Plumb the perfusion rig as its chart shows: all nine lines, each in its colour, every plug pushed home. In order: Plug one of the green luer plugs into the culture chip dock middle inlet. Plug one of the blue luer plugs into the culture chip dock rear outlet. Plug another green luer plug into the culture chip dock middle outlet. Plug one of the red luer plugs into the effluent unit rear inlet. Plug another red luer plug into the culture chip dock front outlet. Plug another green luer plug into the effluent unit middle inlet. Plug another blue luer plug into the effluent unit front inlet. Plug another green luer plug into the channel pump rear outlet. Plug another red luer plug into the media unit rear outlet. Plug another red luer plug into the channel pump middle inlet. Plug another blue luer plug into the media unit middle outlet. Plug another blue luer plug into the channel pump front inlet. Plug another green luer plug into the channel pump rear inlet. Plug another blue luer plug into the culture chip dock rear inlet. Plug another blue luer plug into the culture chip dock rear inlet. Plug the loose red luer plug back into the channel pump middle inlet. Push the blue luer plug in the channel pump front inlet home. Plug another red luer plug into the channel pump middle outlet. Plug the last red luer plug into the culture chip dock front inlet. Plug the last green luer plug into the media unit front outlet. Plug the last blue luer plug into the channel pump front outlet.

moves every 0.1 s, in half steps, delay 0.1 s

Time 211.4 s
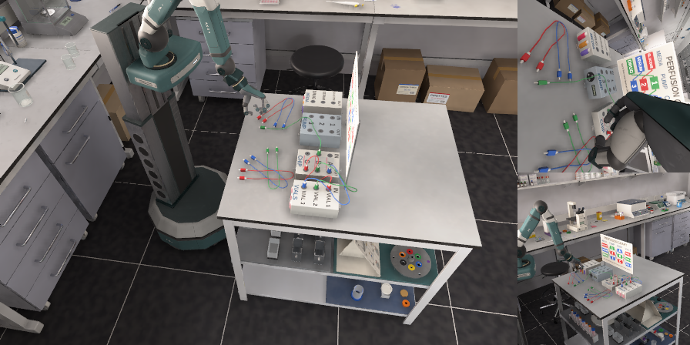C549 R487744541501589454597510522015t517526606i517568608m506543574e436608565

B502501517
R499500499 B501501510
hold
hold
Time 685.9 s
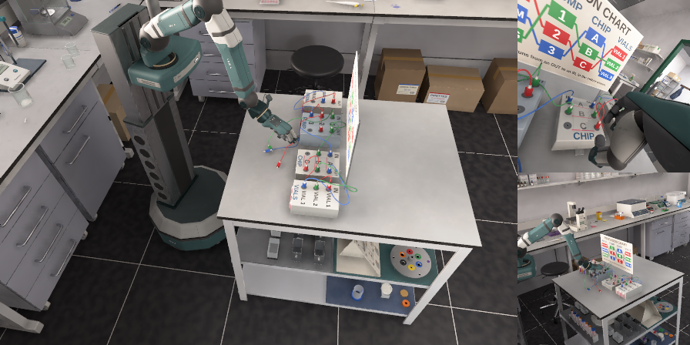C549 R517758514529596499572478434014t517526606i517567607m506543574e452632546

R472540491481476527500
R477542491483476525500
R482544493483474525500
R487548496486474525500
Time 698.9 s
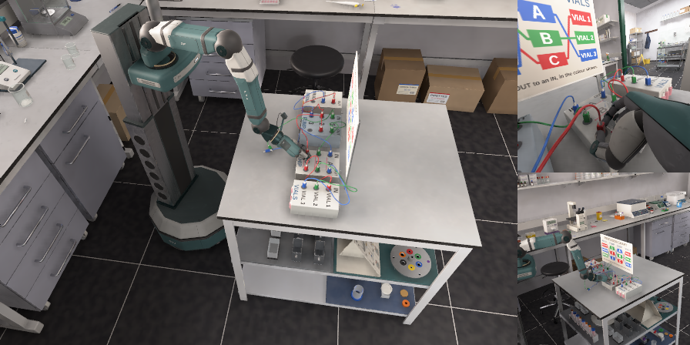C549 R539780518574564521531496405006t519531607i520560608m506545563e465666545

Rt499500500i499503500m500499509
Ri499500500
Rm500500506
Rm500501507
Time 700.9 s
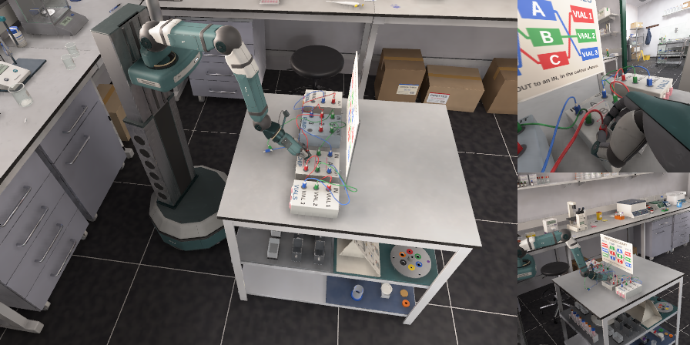C549 R540778518571566523531500405002t517534607i518559608m506544574e465663546

Rt501502497i501496497
Rt502509494i502490494m500500497
Rt502514491i503485490
Rm500500497
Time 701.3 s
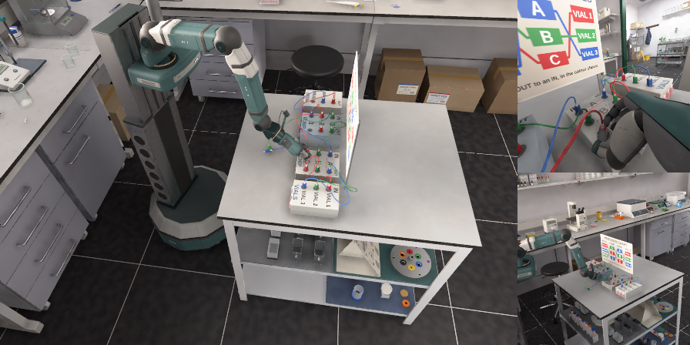C549 R540778518571566523531500405001t518535606i518558608m506544572e465663546

Rt501515492i503483490m500500497
Rm500500497
Rt502515492m500500497
Rm500500497
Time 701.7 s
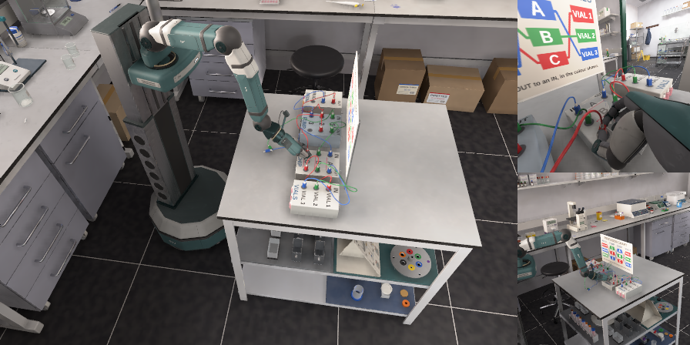C549 R540778518571566523531500405001t518535606i519557608m506544569e465663546

R501502501
R501506501m500500497
R501512504
R501516504501500501500
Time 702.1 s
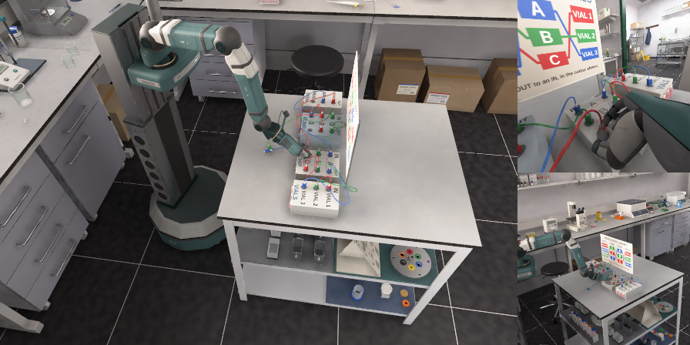C549 R540778518571566523531500405001t518535606i519557608m506544565e465663546

R501516504m500501498
hold
R500512503
R500508503
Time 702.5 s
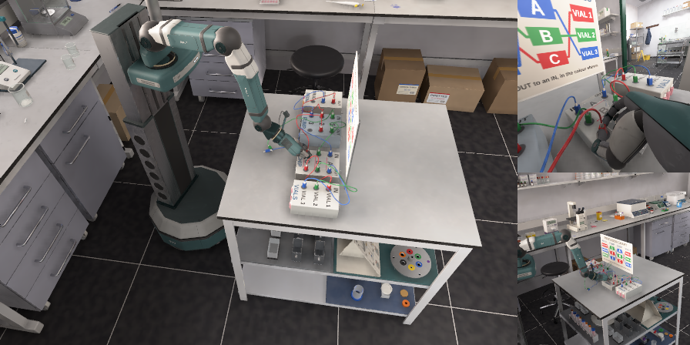C549 R540779518571566523531500405001t519535606i519558608m506545563e465664546

R500506503
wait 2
R500508503
Rt501511494i502487492
Rt500504498i500495497
R500510503t501499500i501501500
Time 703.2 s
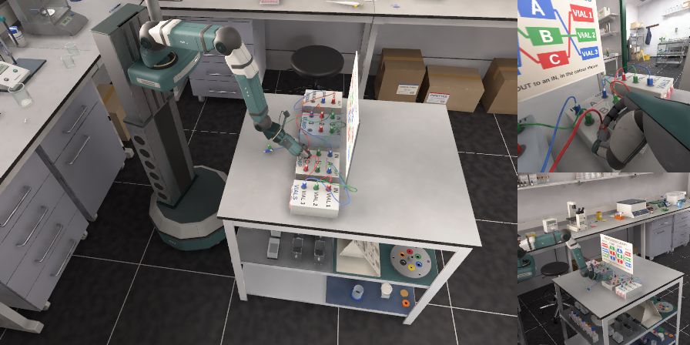C549 R540778518571566524531500405001t518535606i518558608m506545563e465663546

Rt501496502i501503500
Rt500494502i500505500
Rt499494502i499506500m500499505
Rt499498499m500500506
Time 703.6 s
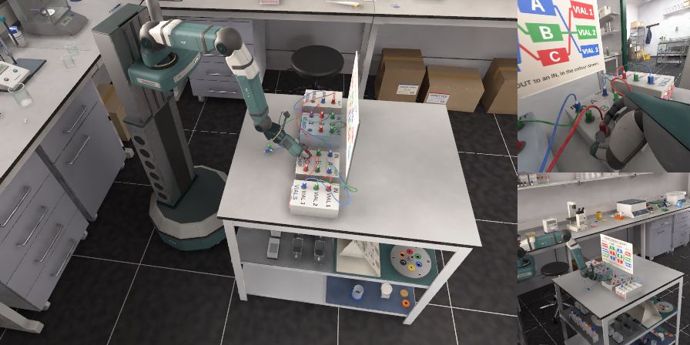C549 R540780519571567524532501405008t519531607i519562608m506545563e465664546

Ri499502500m500498507
Rm500500508
Rm500500509
hold
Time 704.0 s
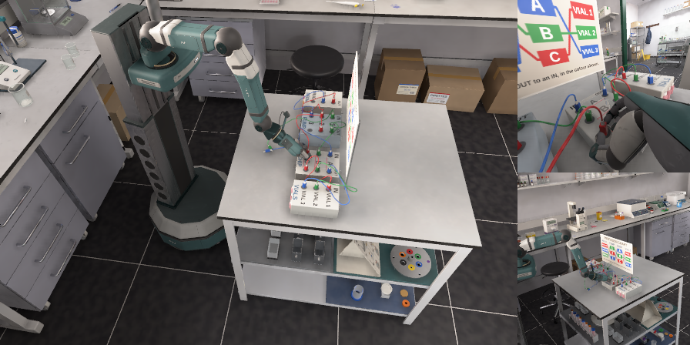C549 R540780519571566524531500405009t518530606i518565608m506543573e465664546

Rm499501505
hold
Rt499495501i499505500
R496496499i499506500m500500499
R492492494500502500500
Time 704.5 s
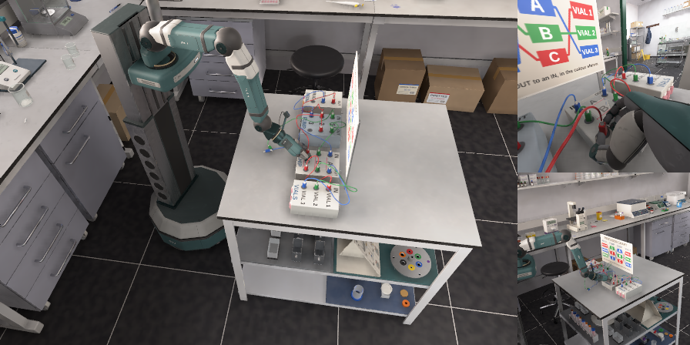C549 R540780518571567524531500405011t517529606i518566608m506544579e465664546

R483482486500504500500t500498500m501500498
R476474481500506500500i500499500m500500498
R472468480500506500500m500500498
R468468481499504501500t500501500m500500498
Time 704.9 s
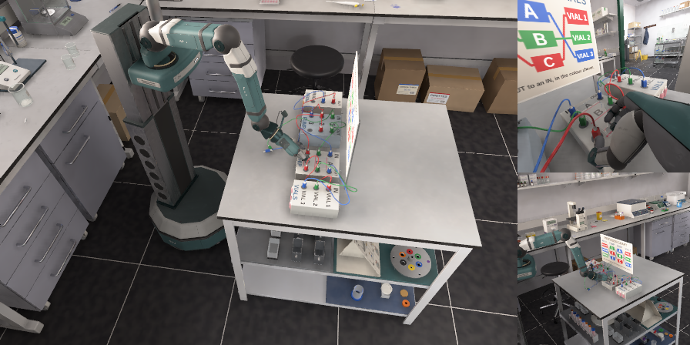C549 R537776516571566522529500404018t517524607i517571608m506544577e464660544

R466464485494500506500t500504499i500497499m500500498
R466464494490496510500t500501500i500499500
R466470505484488515500t500503499i500496499m500500498
R466476514480482520500t500499500i500499500m500499500
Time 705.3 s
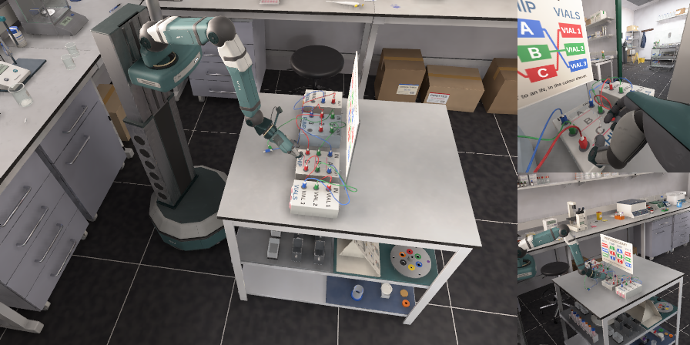C549 R530769513569570519529498404014t517526606i517568608m506544574e460651543

R469482519478478524500t500502499i500497499m500500499
R470486521478478524500t500499500i500501500m500500501
R470490524480476522500i500501500
R470494527480476522500t500499501
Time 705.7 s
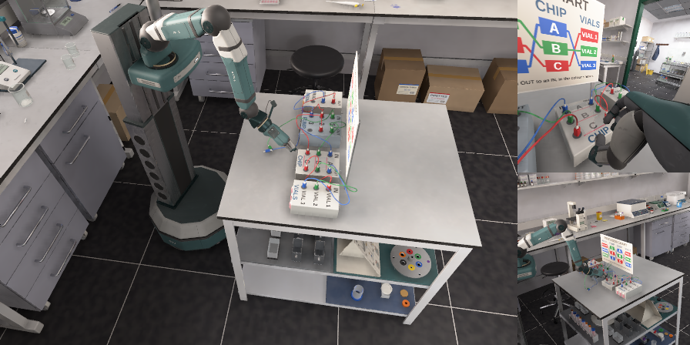C549 R522765516555582516543489410012t517528606i517566607m506543573e457643544

R471496528480476522500
R471498528479474521500
R474500528480474520500
R474504528481474521500
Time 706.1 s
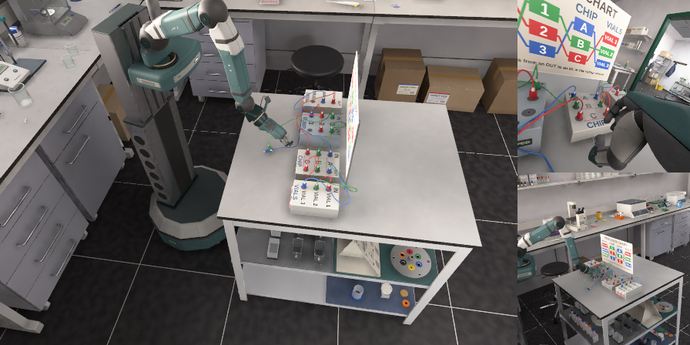C549 R515765521539591511560484422014t517527607i517567607m506543574e455637546

R474506528481474521500
R474508528481472521500
R476512527481472518500
R477514528481472518500
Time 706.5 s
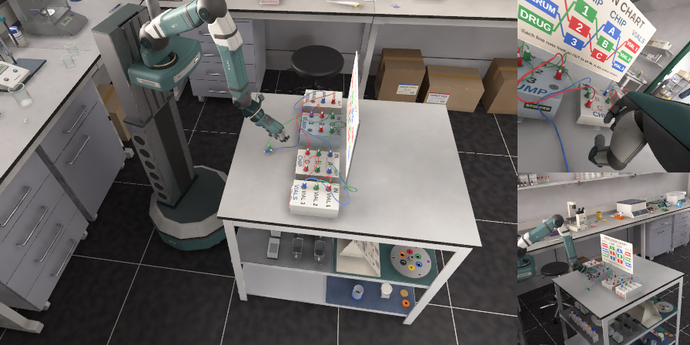C549 R509766526524597503576484437014t517527607i517567607m506544574e455634549

R477518528483472520500
R478518527483472520500
R478522524483472517500
R483526522483470517500
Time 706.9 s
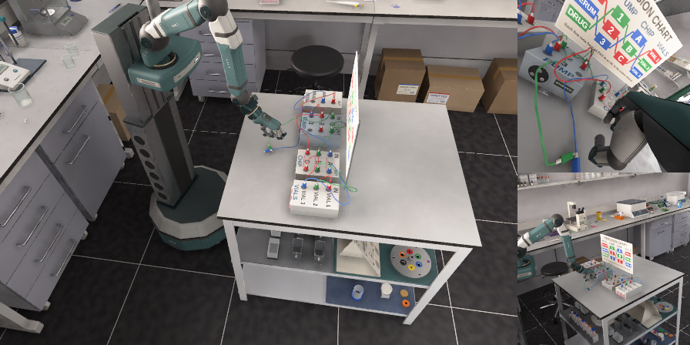C549 R503770531511599494589488456014t517527607i517567607m506544574e456634551

R486530520483470517500
R487532518483470517500
R491534514486474514500
R494536511489478511500
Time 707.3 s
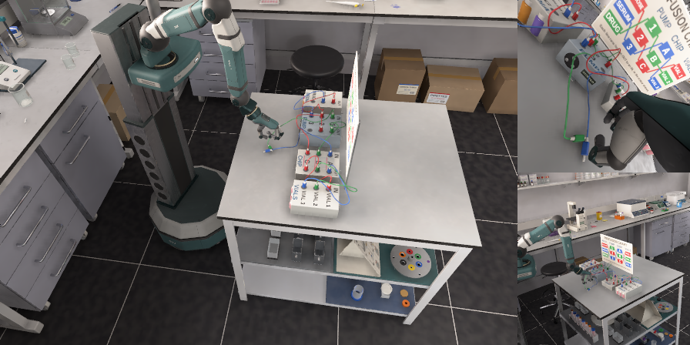C549 R499776535501598482597495478014t517527607i517567607m506544574e459637552

R496530507491486508500
R499520504496492504500
R499510501
hold
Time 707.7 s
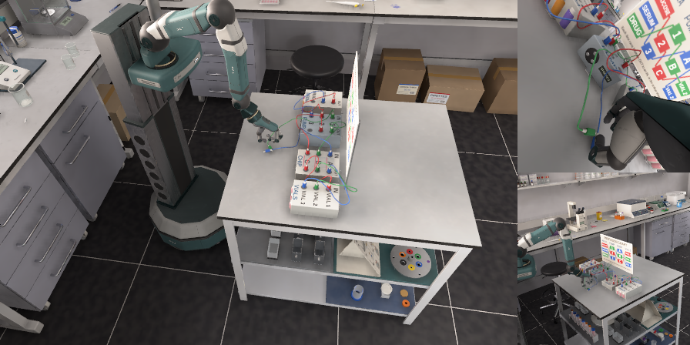C549 R498782536498597476599500489014t517527607i517567607m506544574e461642552

R500500500
hold
Rt500501499
R500502500496496499500t500503499i500498500m500500499
R500504500490488498500t500501500i500500501m500500501
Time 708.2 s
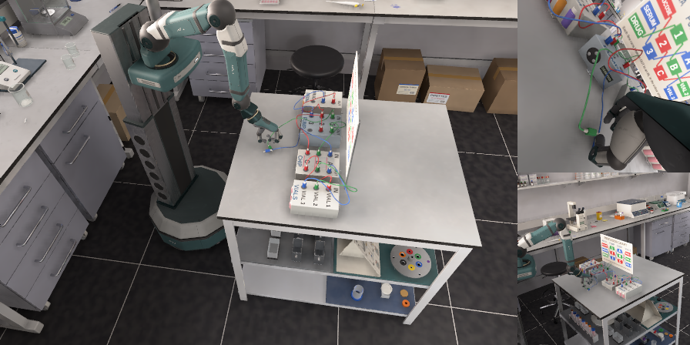C549 R498782536498597475599499490013t517527606i517567607m506543574e461643552

R500506503484482498500i500499500m500500501
R500508503479478498500
R500510503476474498500t500499500
R499510501475474497500
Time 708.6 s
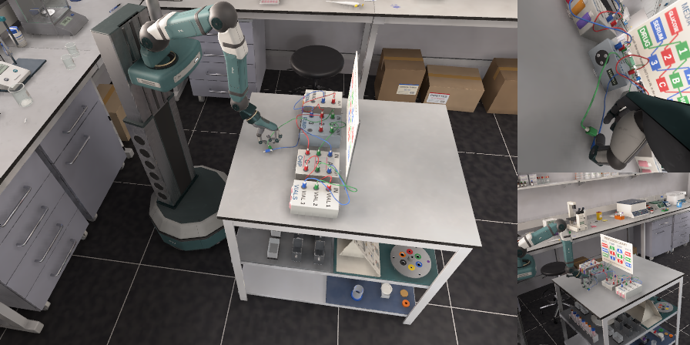C549 R499783536503593464600498504012t517528606i517567608m506543575e463645553

R501510501475476497500
R501512501475476497500
R500512503476478498500
R499512501476480498500
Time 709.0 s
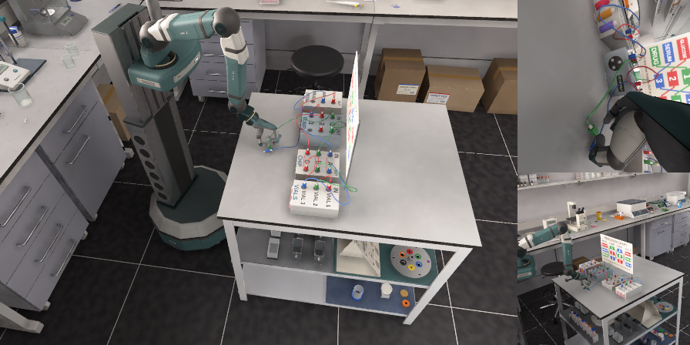C549 R499785536513585448598498522013t517527606i517567607m506543575e465650553

R500516500484486498500
R500520500492494500500
R500518500497498500500
R500514500
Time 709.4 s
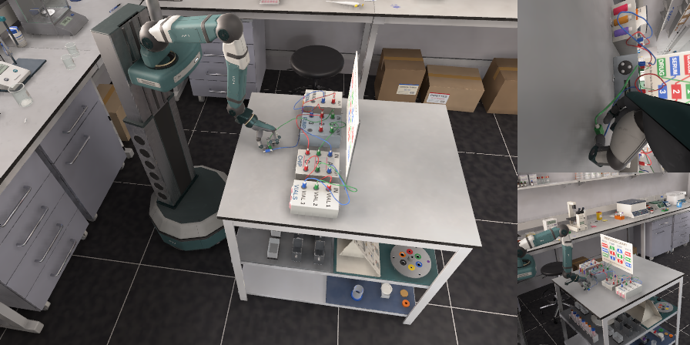C549 R499789536518579442595500530013t517527606i517567607m506543575e467656553

R500508500
hold
hold
Rt501505500i501495500
hold
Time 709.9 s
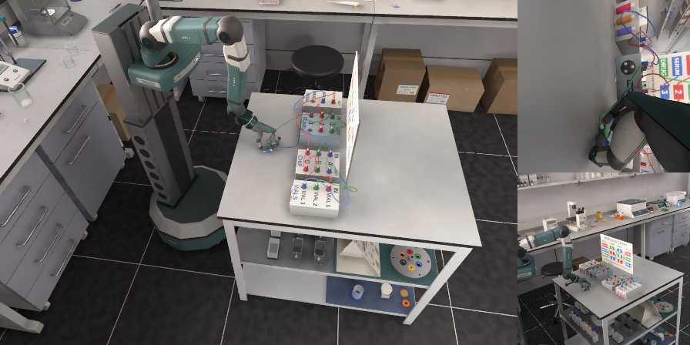C549 R499790536518579442595500530012t517527606i517566607m506543575e467658553

Ri500495500
Ri500495500
Rt500501500i500495500
R500500500t500502500i501495500
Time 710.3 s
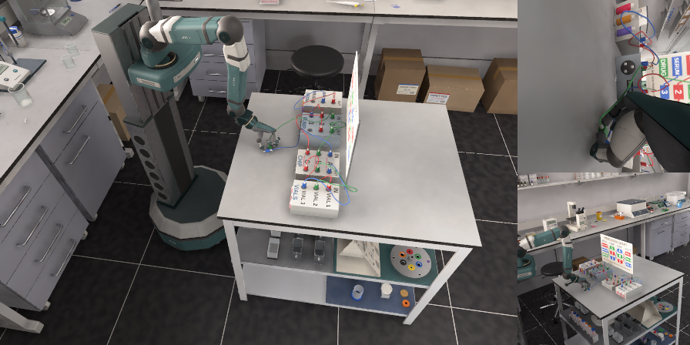C549 R499790536518579442595500530005t518532606i518561608m506543575e467658553

Rt500503500i501495500
Rt500502499i500498499m500500499
Rt501509495i502491495m500500497
Rt502515492i503485491
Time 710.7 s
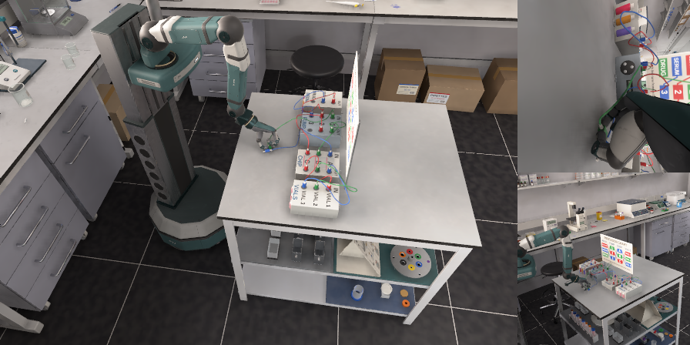C549 R499790536518579442595500530002t518533607i519557608m506543575e467658553

Rt501512494i502487493m500500497
Rt501513493i502487492m500500497
Rt501515492i502485490m500500497
Rt502517491i502483489m500500497
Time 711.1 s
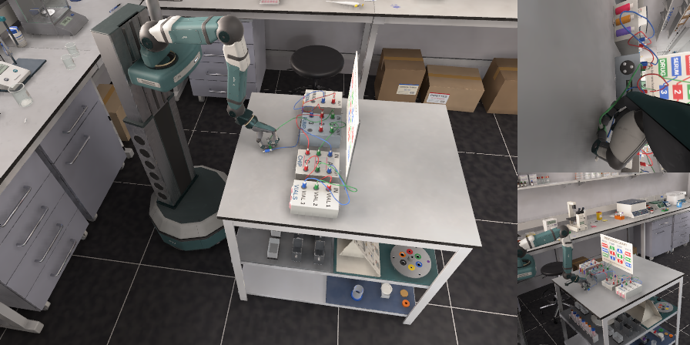C549 R499790536518579442595500530001t518535606i520557608m506544570e467657553

Rm500500497
Rm500500497
Rt502517490m500500497
hold
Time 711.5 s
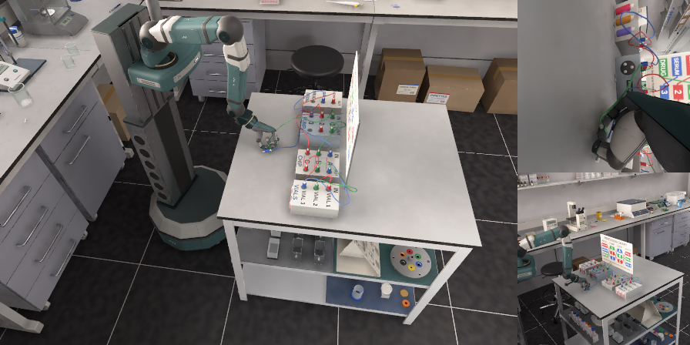C549 R499790536518579442595500530000t518535606i519557608m506544567e467658553

Rm500501498
hold
hold
hold
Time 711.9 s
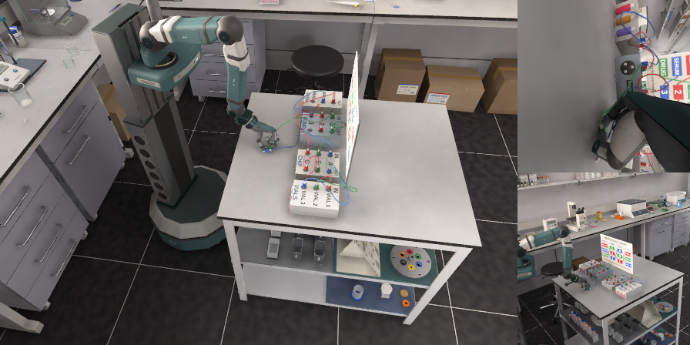C549 R499790536518579442595500530001t518535606i518557608m506544564e467658553

hold
hold
hold
hold
hold
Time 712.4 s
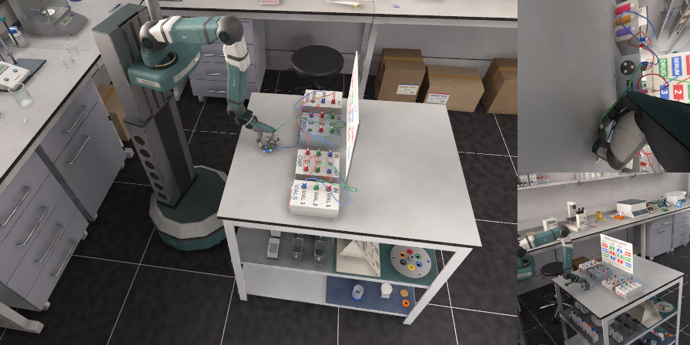C549 R499790536518579442595500530000t518535606i519556608m506545564e467658553

hold
hold
hold
Rt502515492i503485491m500501499
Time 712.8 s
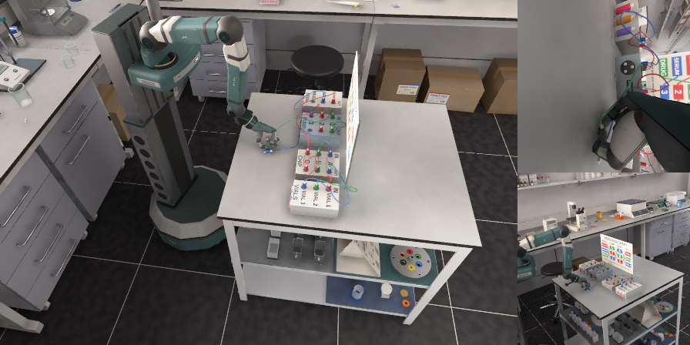C549 R499790536518579442595500530000t517535606i519556608m506545564e467658553

Rt502516491i503484490
Rt502514492i503485491
Rt502516491i503484490
Rt502517491i503483489
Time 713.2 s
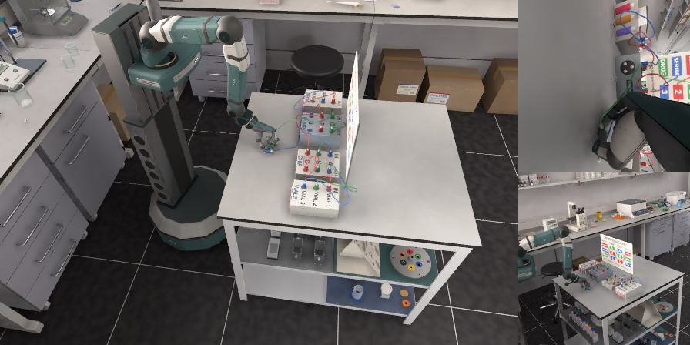C549 R499790536518579442595500530001t517535606i519556608m506545563e467658553

hold
hold
R500498500
R500492500
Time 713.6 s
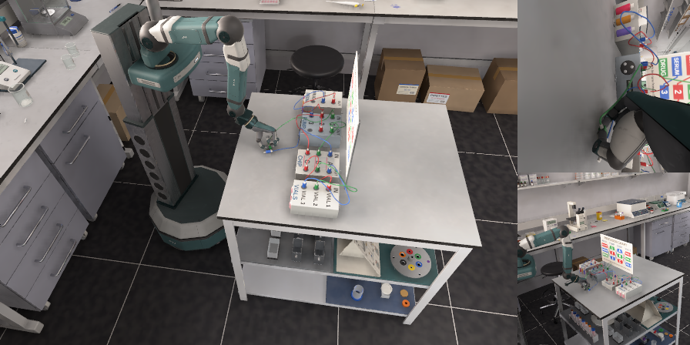C549 R499790536518579442595500530001t517535606i519556608m506546563e467658553

R501482499t502514492i503485491
R501472499t502510495i502489494m500500499
R500474500t501508496i501491495
R500480500
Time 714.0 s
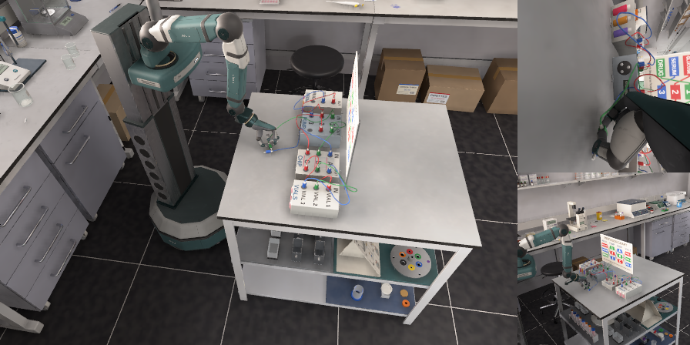C549 R499787536518579442595500530001t517535606i519556609m506546563e466654554

R500488500i502491495
hold
hold
hold
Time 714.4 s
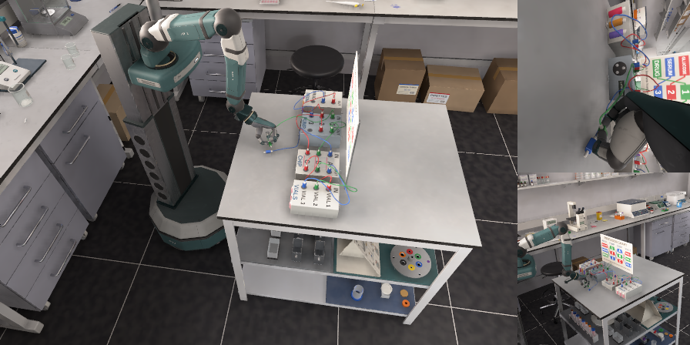C549 R499784536518579442595500530001t517535606i519556609m506545562e465651554

hold
hold
hold
hold
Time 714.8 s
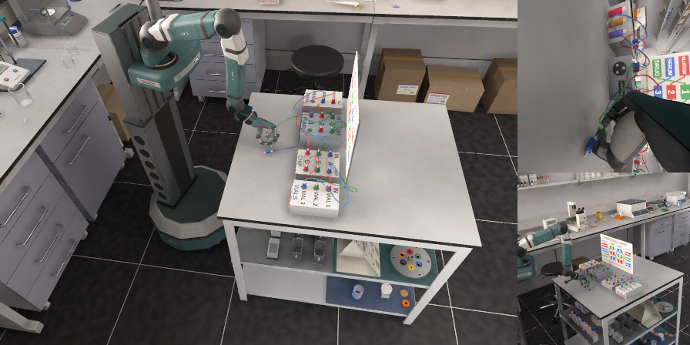C549 R499784536518579442595500530001t517535606i519556609m506545562e465651554

hold
R501490501501502499500
R503476506504504496500
R507458513511508494500
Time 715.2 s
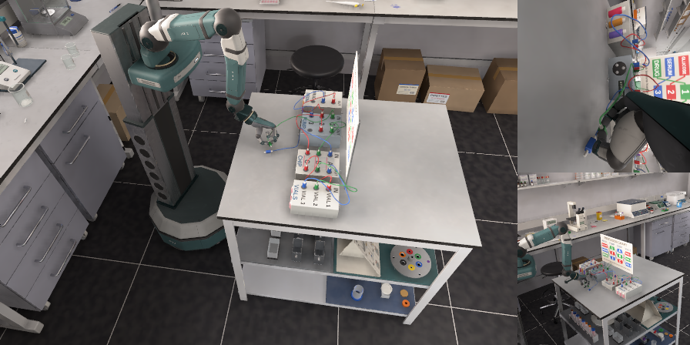C549 R499783536518579442596500529001t517534606i519556609m506545562e465651554

R511446517517512492500
R517442520523516489500
R520444523526518486500
R522446526528520486500
